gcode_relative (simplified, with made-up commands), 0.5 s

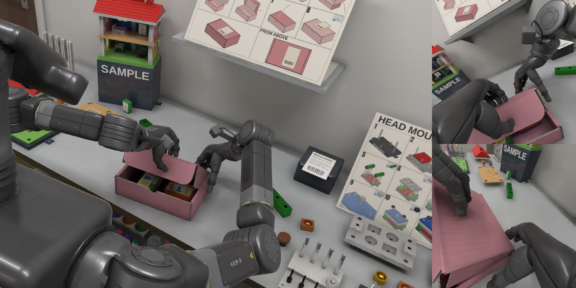R 584 -97 62, -37 20 -90, 71 69 -14, 96, tips 15 -10 124, 21 103 125, 4 103 126, -13 104 121, -28 102 104. L 505 -25 148, 26 -21 -94, -97 -6 -25, 39, tips 16 -21 124, 21 -74 125, 4 -76 125, -12 -76 121, -27 -75 109. Base. Camera -232 -383 793, 78 25 -58, 39 -91 13

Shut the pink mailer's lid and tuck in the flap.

T2 G91 G1 X-1.3 Y-1.0 Z-14.6 A1.4 B-18.8 C-0.1 S30.9
T2 M100 (thumb) 0.0 -1.6 -0.1
T2 M100 (index) 0.0 1.7 0.0
T2 M100 (middle) 0.0 2.4 -0.1
T2 M100 (little) 0.0 2.4 0.0
